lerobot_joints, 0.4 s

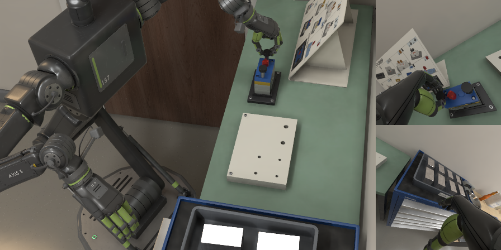R joints 13 82 9 125 76 -82 34, 400 -374 204, 0 0 -100, 100 0 0, 96, tips 15 -12 123, 21 106 124, 4 106 125, -13 107 122, -28 104 102. L joints 119 88 -118 134 56 -84 81, 384 387 131, 0 0 -100, -83 -56 0, 16, tips 17 -31 124, 23 -63 125, 5 -63 125, -10 -42 57, -22 -42 51. Torso joints 419. Base. Camera 1031 -796 1302, -44 51 -74, 82 57 -10
{"right_j1.pos": 13.5, "right_j2.pos": 82.1, "right_j3.pos": 9.2, "right_j4.pos": 124.9, "right_j5.pos": 75.8, "right_j6.pos": -82.5, "right_j7.pos": 33.6, "right_grip.pos": 100, "right_thumb_x.pos": 15.0, "right_thumb_y.pos": -12.0, "right_thumb_z.pos": 123.1, "right_index_x.pos": 21.1, "right_index_y.pos": 105.6, "right_index_z.pos": 124.2, "right_middle_x.pos": 4.0, "right_middle_y.pos": 106.3, "right_middle_z.pos": 125.3, "right_ring_x.pos": -12.5, "right_ring_y.pos": 106.7, "right_ring_z.pos": 121.6, "right_little_x.pos": -28.1, "right_little_y.pos": 104.4, "right_little_z.pos": 102.2, "left_j1.pos": 119.3, "left_j2.pos": 88.1, "left_j3.pos": -117.5, "left_j4.pos": 133.6, "left_j5.pos": 55.6, "left_j6.pos": -84.1, "left_j7.pos": 80.8, "left_grip.pos": 17, "left_thumb_x.pos": 16.8, "left_thumb_y.pos": -31.5, "left_thumb_z.pos": 123.8, "left_index_x.pos": 23.4, "left_index_y.pos": -62.8, "left_index_z.pos": 124.9, "left_middle_x.pos": 5.4, "left_middle_y.pos": -63.1, "left_middle_z.pos": 125.2, "left_ring_x.pos": -9.8, "left_ring_y.pos": -41.7, "left_ring_z.pos": 56.8, "left_little_x.pos": -21.8, "left_little_y.pos": -41.9, "left_little_z.pos": 51.5, "t1.pos": 418.7, "forward.pos": 0.0, "left.pos": 0.0, "turn_left.pos": 0.0}

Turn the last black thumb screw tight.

{"right_j1.pos": 13.3, "right_j2.pos": 81.9, "right_j3.pos": 9.3, "right_j4.pos": 125.0, "right_j5.pos": 75.5, "right_j6.pos": -82.5, "right_j7.pos": 33.7, "right_grip.pos": 100, "right_thumb_x.pos": 14.9, "right_thumb_y.pos": -12.0, "right_thumb_z.pos": 123.1, "right_index_x.pos": 21.1, "right_index_y.pos": 105.6, "right_index_z.pos": 124.3, "right_middle_x.pos": 3.9, "right_middle_y.pos": 106.3, "right_middle_z.pos": 125.3, "right_ring_x.pos": -12.6, "right_ring_y.pos": 106.7, "right_ring_z.pos": 121.6, "right_little_x.pos": -28.2, "right_little_y.pos": 104.3, "right_little_z.pos": 102.2, "left_j1.pos": 122.9, "left_j2.pos": 100.0, "left_j3.pos": -117.8, "left_j4.pos": 125.9, "left_j5.pos": 76.1, "left_j6.pos": -61.6, "left_j7.pos": 20.3, "left_grip.pos": 2, "left_thumb_x.pos": 16.7, "left_thumb_y.pos": -60.5, "left_thumb_z.pos": 111.8, "left_index_x.pos": 21.4, "left_index_y.pos": -47.7, "left_index_z.pos": 119.9, "left_middle_x.pos": 5.4, "left_middle_y.pos": -48.1, "left_middle_z.pos": 118.2, "left_ring_x.pos": -10.3, "left_ring_y.pos": -43.0, "left_ring_z.pos": 55.5, "left_little_x.pos": -21.6, "left_little_y.pos": -42.2, "left_little_z.pos": 51.0, "t1.pos": 419.9, "forward.pos": 0.0, "left.pos": 0.0, "turn_left.pos": 0.0}
